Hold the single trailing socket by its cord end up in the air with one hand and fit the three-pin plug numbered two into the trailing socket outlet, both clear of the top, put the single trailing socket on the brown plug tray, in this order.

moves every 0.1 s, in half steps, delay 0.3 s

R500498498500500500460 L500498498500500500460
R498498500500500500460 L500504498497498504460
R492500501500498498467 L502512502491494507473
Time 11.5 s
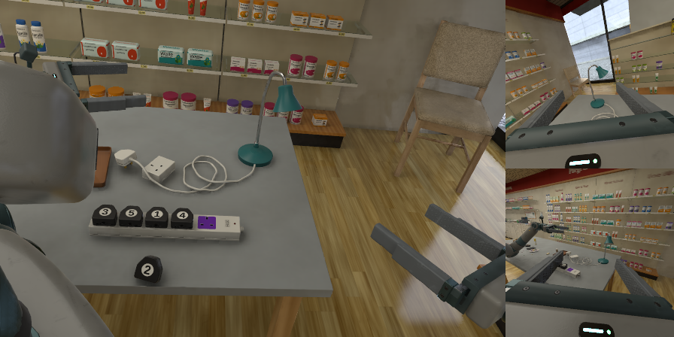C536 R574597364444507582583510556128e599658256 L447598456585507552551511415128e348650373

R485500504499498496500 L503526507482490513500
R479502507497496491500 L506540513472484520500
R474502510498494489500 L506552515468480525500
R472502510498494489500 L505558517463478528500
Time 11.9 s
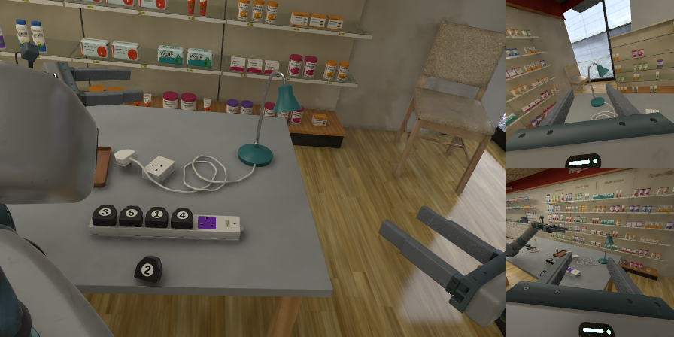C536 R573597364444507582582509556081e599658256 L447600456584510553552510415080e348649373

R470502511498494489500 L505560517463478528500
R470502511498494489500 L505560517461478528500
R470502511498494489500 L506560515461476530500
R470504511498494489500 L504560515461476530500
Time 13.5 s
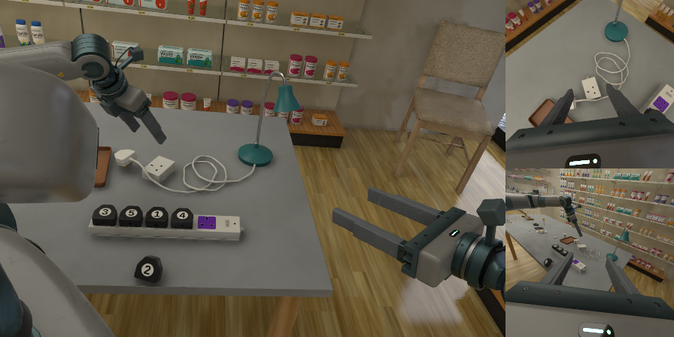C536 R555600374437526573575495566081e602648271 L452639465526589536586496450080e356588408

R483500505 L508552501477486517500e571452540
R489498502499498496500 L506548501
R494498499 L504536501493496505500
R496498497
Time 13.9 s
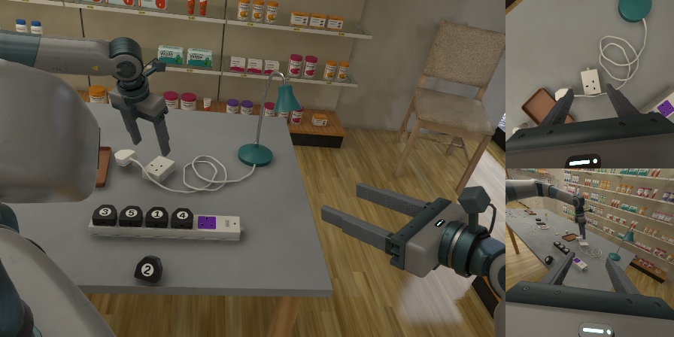C536 R551600376437530572573493568081e603646275 L453649466510597521591499459080e369575416

hold
L500500498
hold
hold
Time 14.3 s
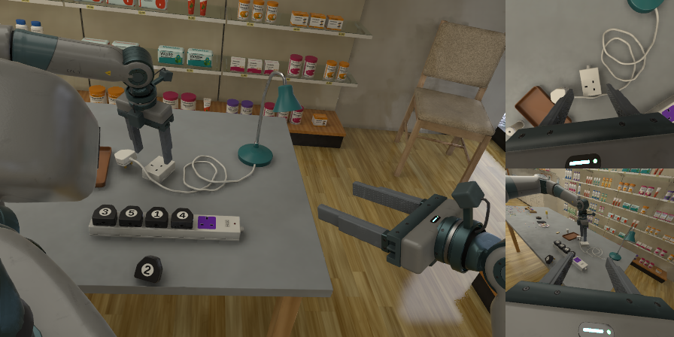C536 R550600376437531571573492568081e603645276 L454654466508598518592500461080e372574418

hold
hold
R501498496 L501494496
R501496494
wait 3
L500500498500500500491
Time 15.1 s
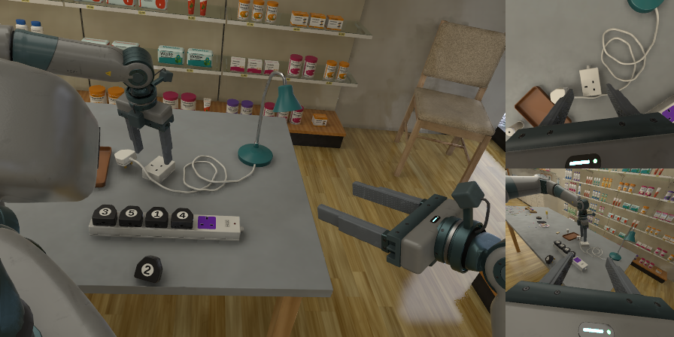C536 R550600376437531571573493568081e603645276 L454654466508598519592500461080e372574418

L502522500
L506546503
L507564505500500502500
L507568505e536490518
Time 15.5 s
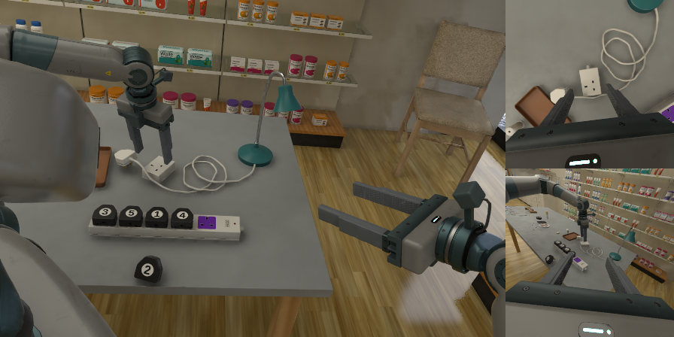C536 R550600376437531571573492568081e603645275 L454654466508598519592500461071e372574418

L505560505e532488515
L506546503500500500500
R499498496
L502512498
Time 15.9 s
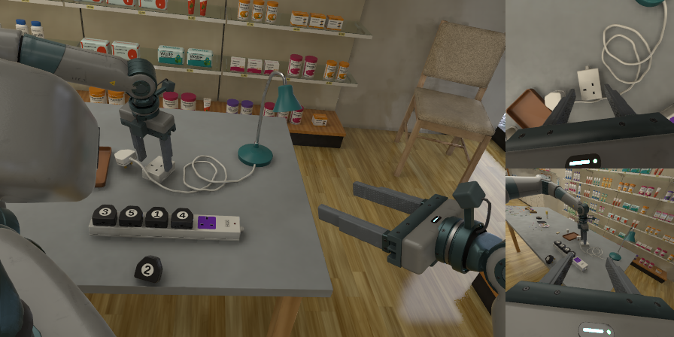C536 R550600376437531571573492568081e603645275 L455662467507598518592501461071e375574419

L500504498
L498500498500500500460
L498498498500500500460
L500496498500500500460
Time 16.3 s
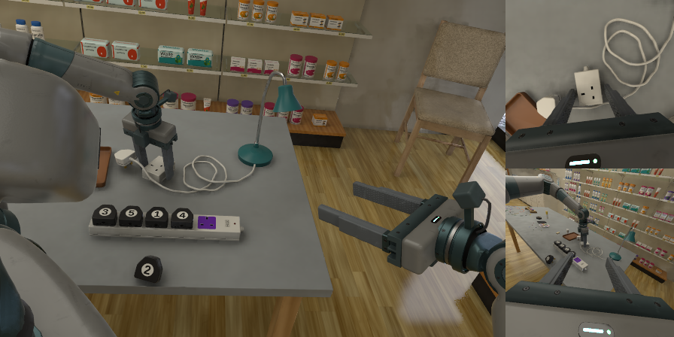C536 R550600376437531571573492568081e603645275 L455668468507598518592501461071e378573421

L500496498500500500490
L500496498500500500490
L503494505500500500490
L507490509
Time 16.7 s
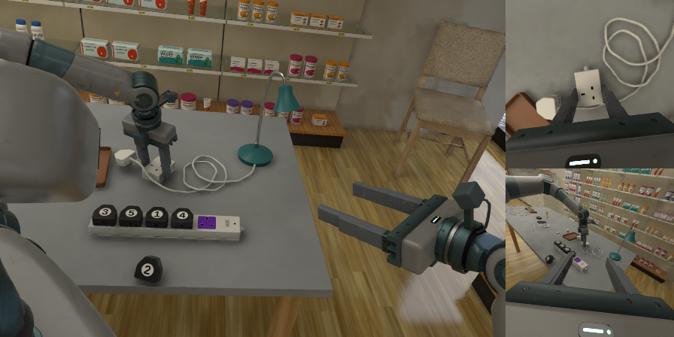C536 R550600376437531571573492568081e603645275 L455669468507598518592501461054e378573421

L510480516
R498500498 L513468518
R485504506499498496500 L512446514
R465510515498494489500 L510426504502502500500
R438516531495490481500 L510406485504510499500
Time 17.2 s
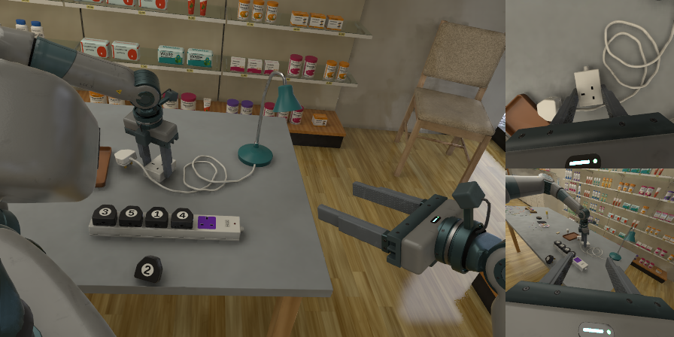C536 R550600376437531571573493568081e603645275 L456667469507598517592500461054e380572421

R419522540494486473500 L511396469507522497500e471486481
R412522543493484470500 L514410454511534496500e459498477
R415520539493484470500 L515432442513542496500e457512479
R424516534492484472500 L516458436513548496500
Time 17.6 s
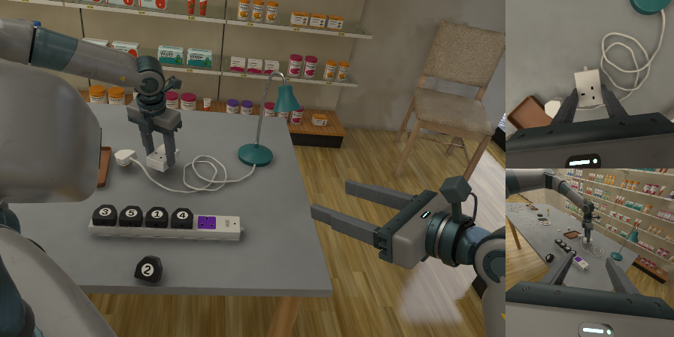C536 R545602379436536568570490571081e602642282 L458657470508598518591501459054e378568420

R432512534492486474500e477456579 L519470432513550496500
R436510530494488477500 L519478432513552494500
R436510530494488477500 L521482431513552494500
R437510528494488477500 L521482431513552494500
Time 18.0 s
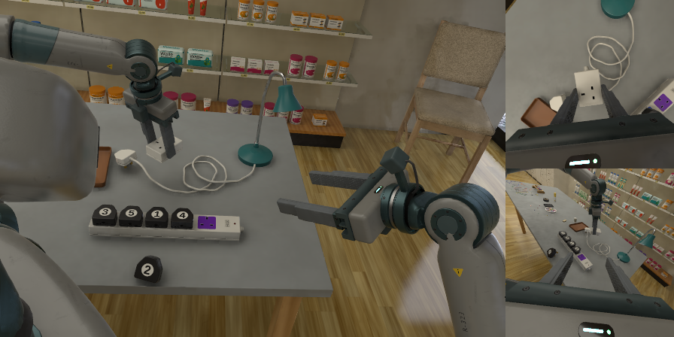C536 R532605386437548561561482577081e599635295 L460646462514596522580502440054e371571416

R436512530494488477500 L521482431513552494500
R436516530493488479500 L521482431513552494500
R436518530493488479500 L523482433513552494500
R436520530495488479500 L525482433513552494500
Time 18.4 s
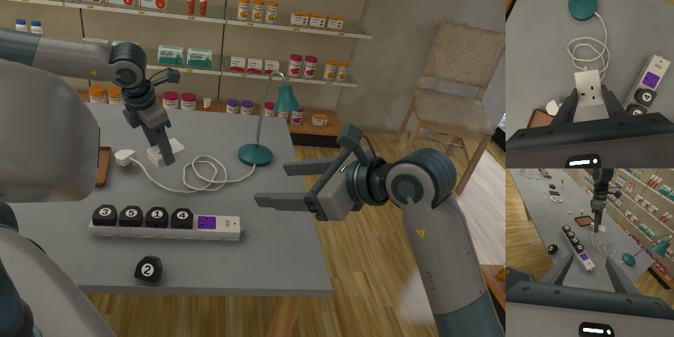C536 R522607391440558555553478582081e595628306 L463644452524594524560505420054e365576413

R438522533495488479500 L527482433513552494500
R436526532495490481500 L527482431513552494500
R436528534495490481500 L529482432513550494500
R436530534495490481500 L529482432513550494500
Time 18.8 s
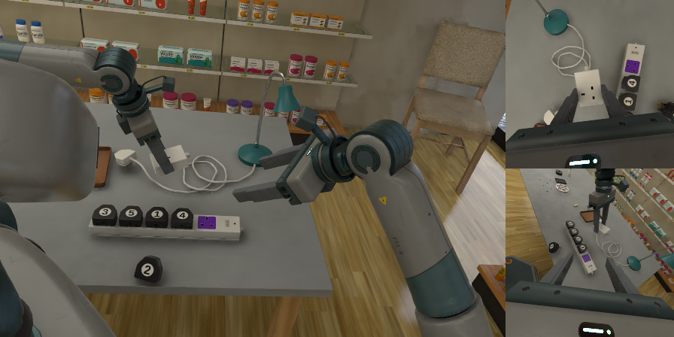C536 R513610396443566549546476585081e591623314 L466642443532592523539509409054e361580411

R438530535495490481500e442476556 L529482434513552494500
R438532535495490481500 L529482434513552494500
R438532533497490481500 L529482434513552492500
R445526530497492483500 L526484439513546494500
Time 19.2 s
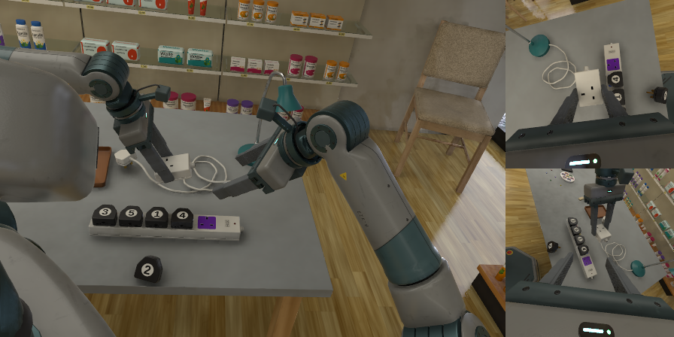C536 R503615401448573544538474589081e584618323 L471639433540589520514516402054e359582410

R452522523498492486500 L522484449511538494500
R465516519498494489500 L517488458509530497500
R474512512499496492500 L513490470505522497500
R485506508 L509494479502514498500
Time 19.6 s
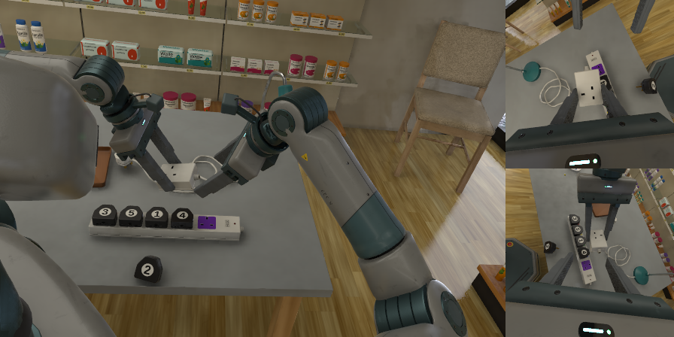C536 R494620407453579539531474591081e575614331 L475637423548586514487523403054e358584409

L504496488
hold
hold
hold
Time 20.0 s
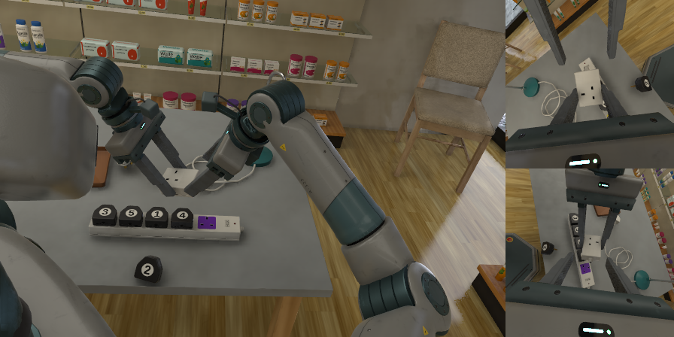C536 R489622410456582536527473593081e570611335 L477636418551585510475527407054e358583409

R489516504500500500496
R480534513
R471548520498498500500
R470550522
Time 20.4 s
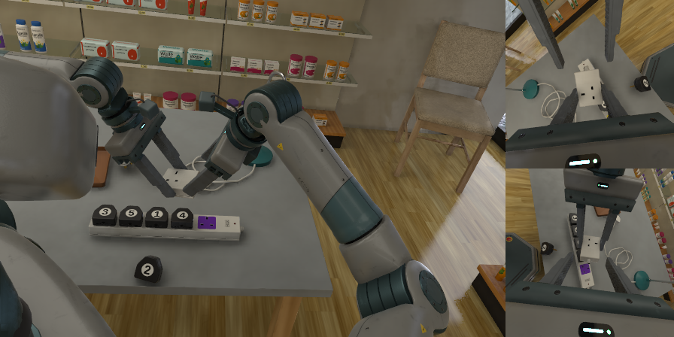C536 R488623411456582537527473593077e569611335 L478636417551585510473527407054e358583409

R475542518
R480534513
R489522506
hold
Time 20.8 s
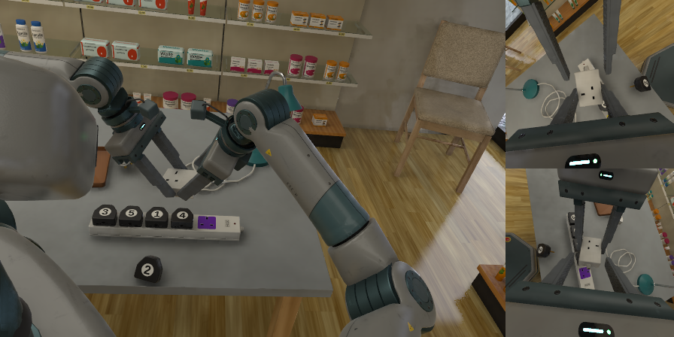C536 R484629414456583535526474593077e567614336 L477636418551585510474527407054e358583409

hold
R498498498500500500460
R498498498500500500460
R498498498500500500460
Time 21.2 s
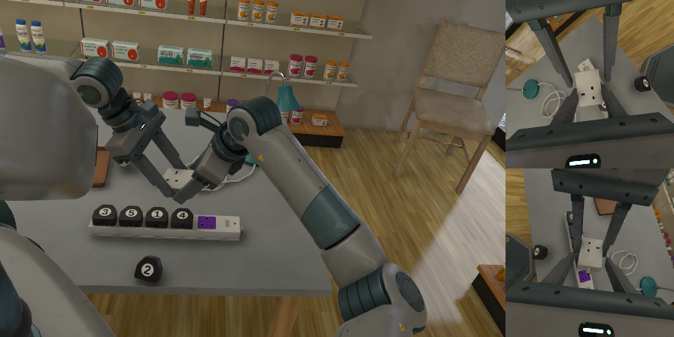C536 R483633415456583535526474593077e564616337 L478636418551585510474527407054e358583409

R499498496500500500490
R501498496500500500490
R501498496500500500490
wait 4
L500496498500500500522
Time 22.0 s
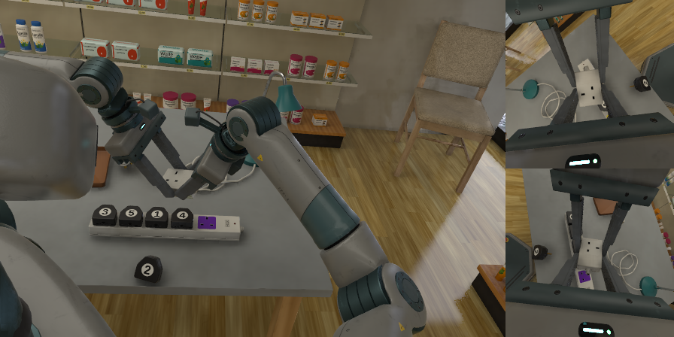C536 R482633415456583535526474593055e564616337 L477636417551585510473527407054e358583409

hold
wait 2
L493488495
L483468493
R504496499502498498500 L468450483502506502500
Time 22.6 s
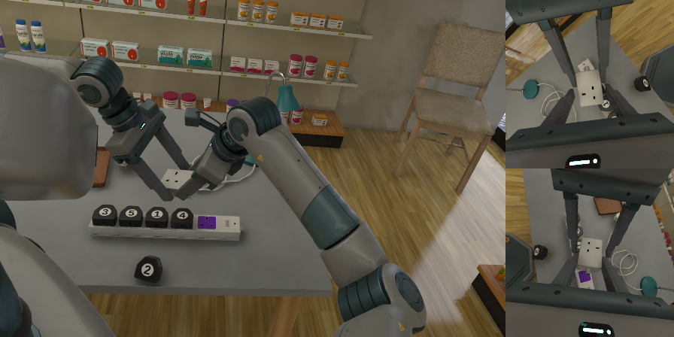C536 R482634415456583535526474593055e564616337 L478636418551585509473526407076e358583409

R511496498505496495500 L458440469501518506500
R520496499507492493500 L459450455502532511500
R526498500509488491500 L466472446500542514500
R530498503511486492500 L477494444499548516500
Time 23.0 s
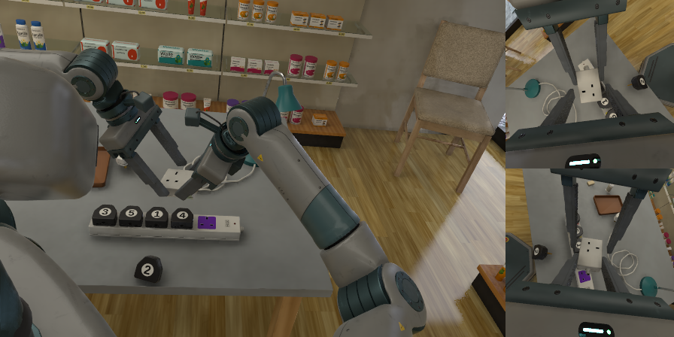C536 R483633415457583535525473593055e565616337 L474630416551586509471527408076e356586407

R530500503511486492500e513502492 L483508443499552518500
R528498502511486492500e511504492 L487516445501552518500e522464514
R526498500509488491500 L490518448501552518500
R526498500509488491500 L494522450501552516500
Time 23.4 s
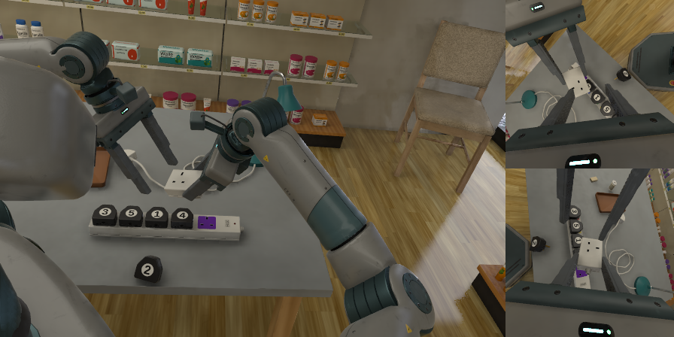C536 R487633416458583537519468593055e567615336 L469627409546589499452525416076e356586407

R524498500508490491500 L497522453500552514500
R522498500507490493500 L499524455500554514500
R518498501507492495500 L502524460500554512500
R514498500507492495500 L504526462500554512500
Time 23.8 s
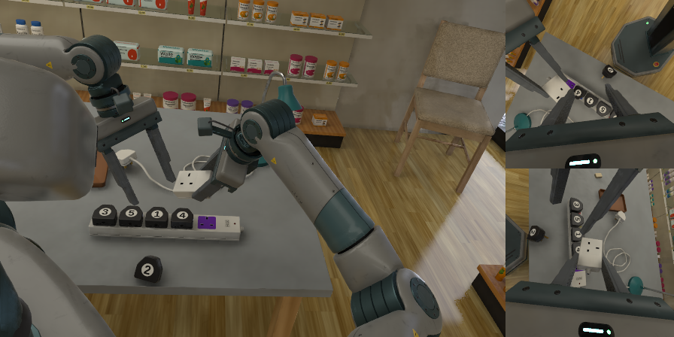C536 R491634417459583538511463592055e569616334 L468630402536593488428519433076e359579409

R514498500 L506528464500552512500
R512496498505494495500 L505528466500552510500
R514496498505494495500 L507528469500552510500
R512496498505494495500 L507528471500554510500e572462530
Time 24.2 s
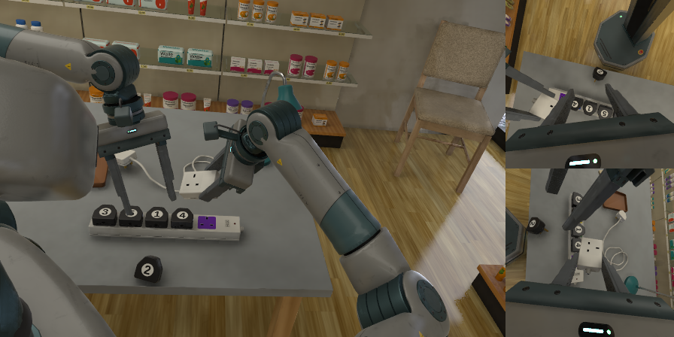C536 R493634417460583539505459591055e571615333 L468634396524595480411514457076e366571413

R512498500505494497500 L507528471500554510500
R512498500505494497500 L507532471498554510500
R512498500505494497500 L507536469498552510500
R511496498505494497500 L505544468500548510500
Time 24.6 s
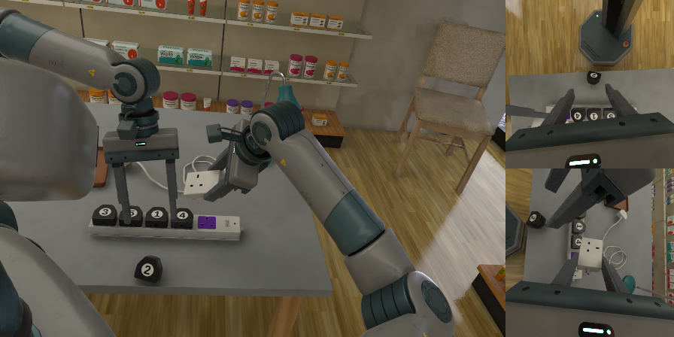C536 R496634417461583540501457590055e572614333 L469639391512596475402508484076e376563417

R509496497 L503552470501538508500
R507496497502496498500 L500556474501528506500
L499554480
L498542486
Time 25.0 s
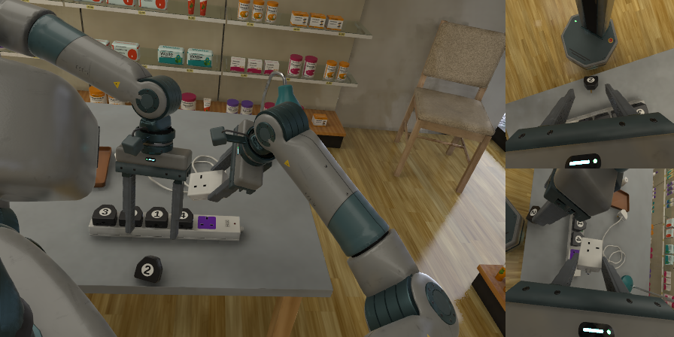C536 R497634418461583540498455589055e573614332 L470645387499596473401503511076e389558421

hold
L499510494
hold
hold
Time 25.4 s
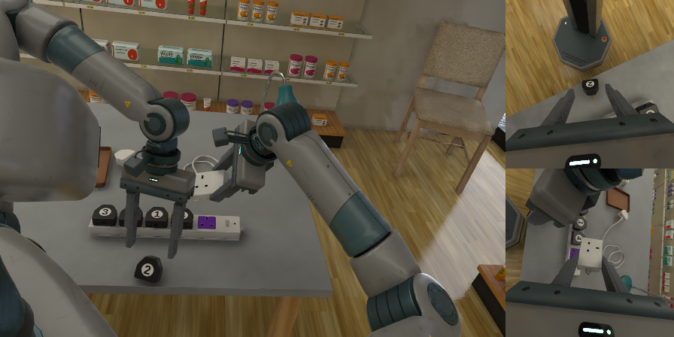C536 R498634418461583540496455589055e573614332 L470654384495596473402500520076e397558424

hold
L499520492
L496542485e525500506
L495560479e537502510
L495564479e545494509
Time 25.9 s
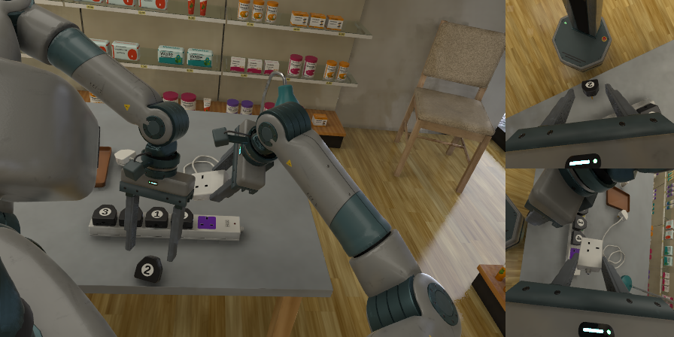C536 R498634418461583540496455589055e574614332 L470655384495596473402500521076e398558425

L495554479e541496509
L497542483e536494506
L496526487e524496504
hold
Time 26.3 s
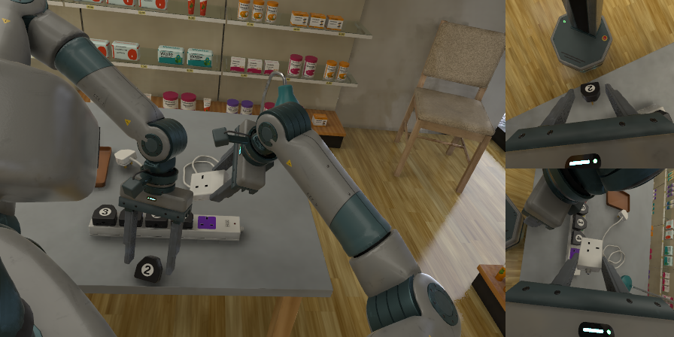C536 R498634418461583540496455589055e574614332 L469663381495596473402500521076e402558426

hold
L500500498500500500460
L500498498500500500460
L500498498500500500460
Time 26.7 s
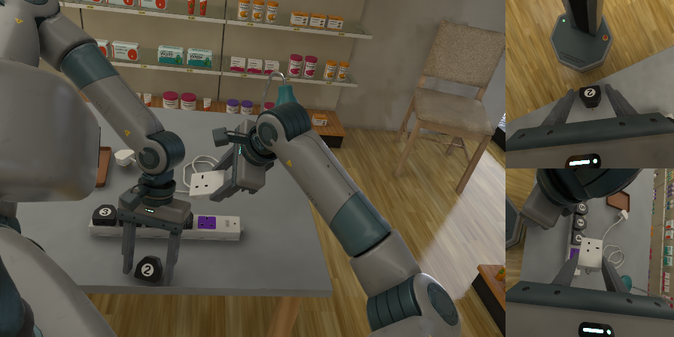C536 R498634418461583540496455589055e574614332 L469668380495596473402501520076e407557426

L500498498500500500490
L500494498500500500490
L500478498500500500490
L500454498
R498496498 L498420500
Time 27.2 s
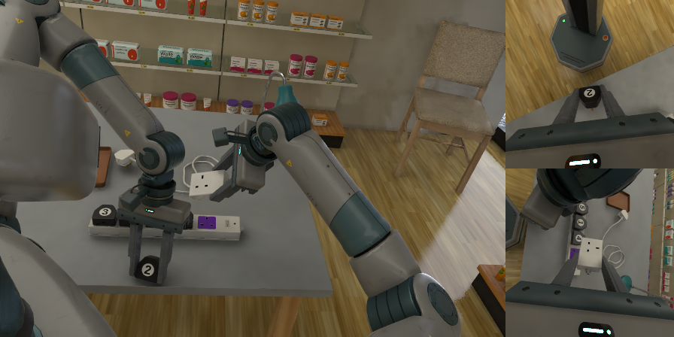C536 R498634418461583540496455589055e574614332 L469668380495596473402501521049e407557426

R492494497502500498500 L493392503499500496500
R481490495505496497500 L484378514496498489500
R467486493507492495500 L470376523493496483500
R451480490509488493500 L455386539488494474500
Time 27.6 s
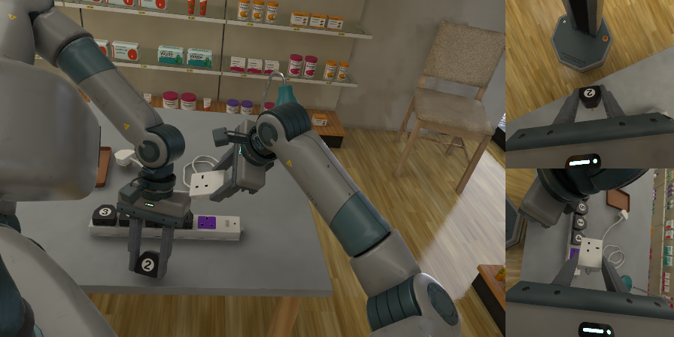C536 R498634418461583540496455589055e574614332 L469663380495596473402501520049e404555425

R439476488509486491500 L443394550483494467500
R431472487512486490500 L438402555482492461500
R429472487512484490500 L438404557480492458500
R427472486512484490500 L442404558480492458500
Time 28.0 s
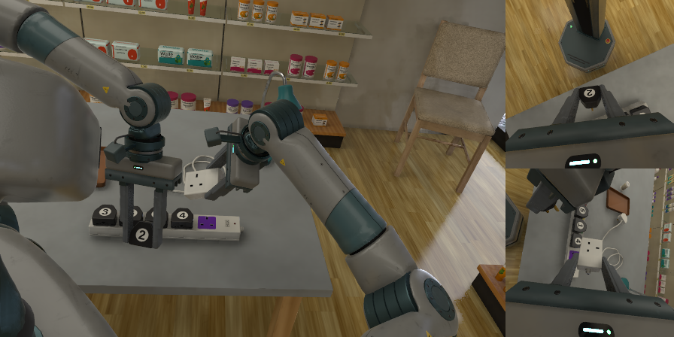C536 R493632417462582542491452587055e571612334 L465642385506595470402512518049e375561415

R431472487512484490500 L450406561480494460500
R439474488509486491500 L466418559483496465500
R451478490509488493500 L487436557486496471500
R467484493 L509464544
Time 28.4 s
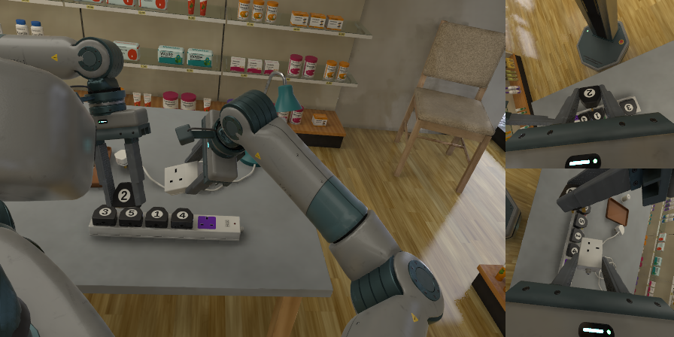C536 R483628416463582543482448584055e567609337 L456629393526589462406532512049e357584408

L525484534
L529498521
L524502514500498498500
L515502506
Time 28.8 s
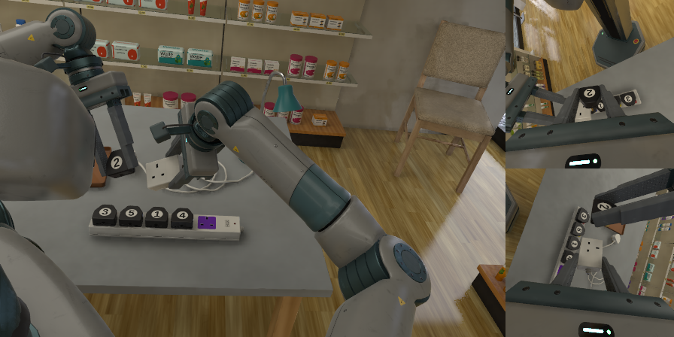C536 R474625415464582545474445579055e562605340 L453618403541579455413549506049e353595405

L508500503
hold
hold
hold
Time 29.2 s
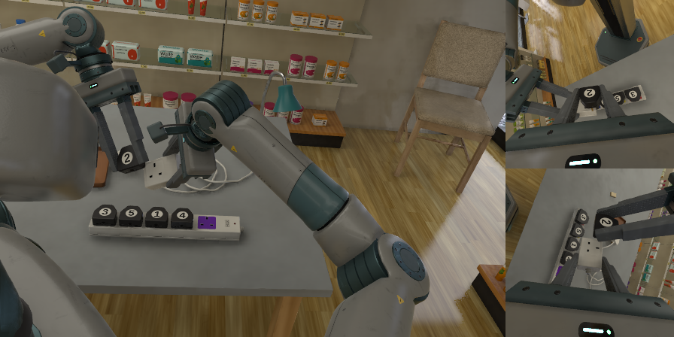C536 R474625415463581545474445579055e562605340 L457618406542579455413549505049e354592406

L512502490500502500500
L523506485
L529510480502504498500
L531510481
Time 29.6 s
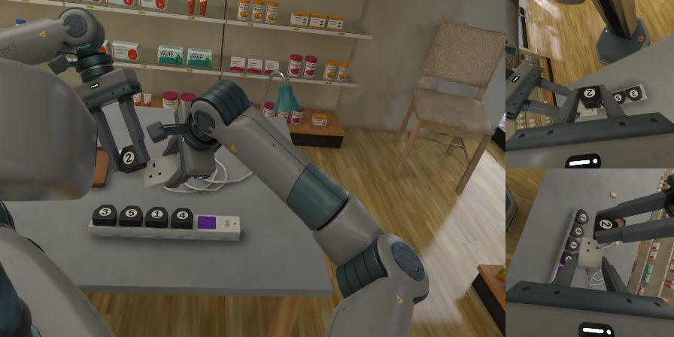C536 R474625415463582545474445579055e562605340 L457618406543579455413550505049e354591406

L525508484
R498496498 L518506489
L513504496
L508504499
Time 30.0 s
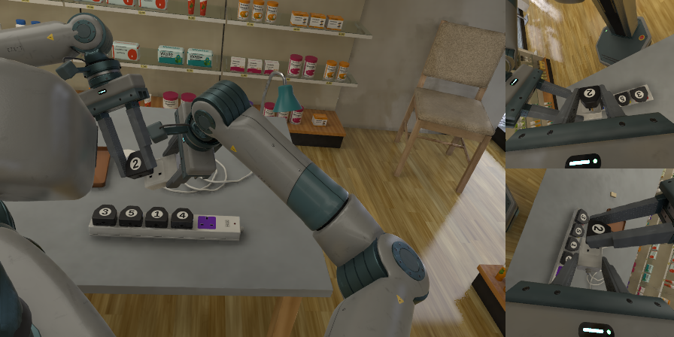C536 R474625415463582545474445579055e562605340 L462620404542579455414550507049e355587407

L506504503
L506506503
L505506505
L505506505
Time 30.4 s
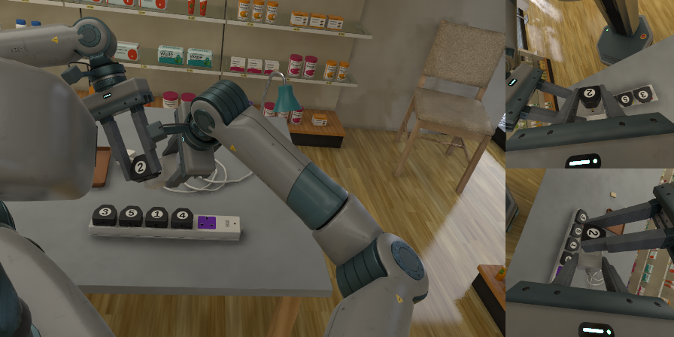C536 R474625415463582545474445579055e562605340 L464621403542579455414550507049e356585407

L505506507
L507508507
L507508507e511496508
L507508507e511496508
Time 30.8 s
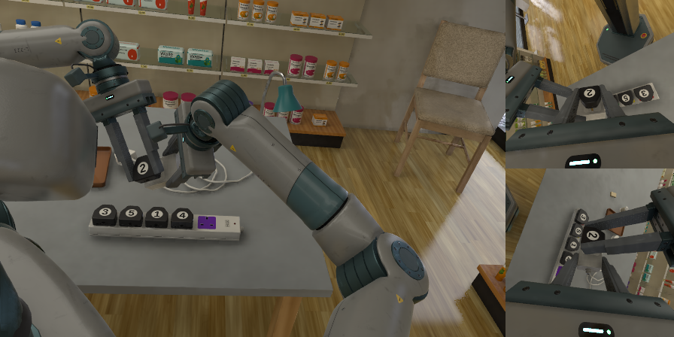C536 R474625415464582545474445579055e562605340 L464623404542579455414550507049e357584408

Le507498505
hold
L502502500
hold
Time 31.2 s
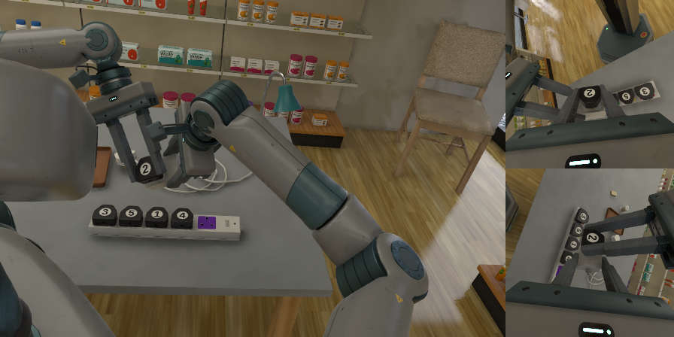C536 R474625415464582545474445579055e562605340 L465624406542579455414550507049e358583408

hold
L499498496502500500533
L497494493
R497494493494498509500 L495492493501506496500
R501498496488500514500e494526499 L495490495502512490510
R502500498480500525500 L496492501503518482500
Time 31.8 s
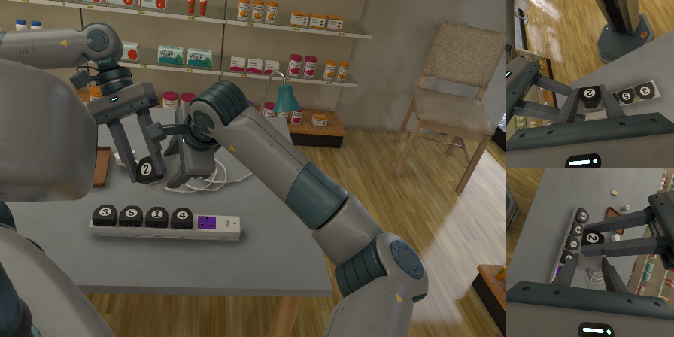C536 R474625415465582545474445579055e562605340 L465624406542579455414550507054e358583409

R500502498473502532500 L497494506506520475510
R500502498470502538500 L500496510507518469500
R500500498469502540500 L502496511510514463500
R500500498469502540500 L506496511510506461500
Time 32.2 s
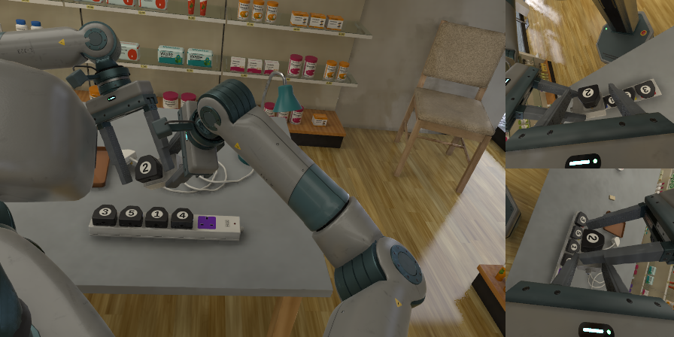C536 R474625415457581539478448583055e561609340 L465623406544577453417555513102e357585408

R501500496467502539500 L510496512511500457500
R501500496468502537500 L514498512511490457500
R501500496468502537500 L516496513509484455500
R501502496470502536500 L516496511507476457500
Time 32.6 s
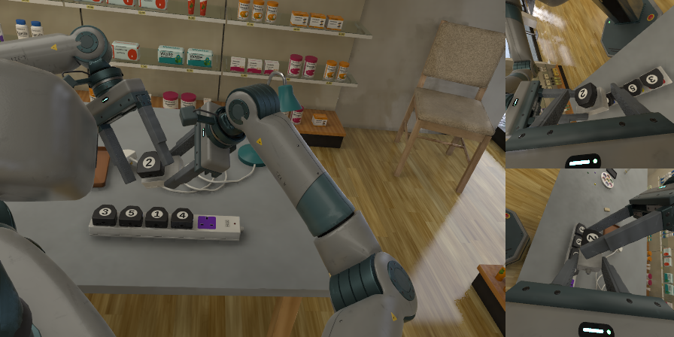C536 R474626415441576526489460591055e560616339 L465623408554570453431569521102e352597404

R500500498472502534500 L516496511505472458500e478630436
R500500498475502532500 L517496509502468460500e483624430
R499500496475502530500 L517496509502464462500e486616425
R499500496477502529500 L516494511500462464500
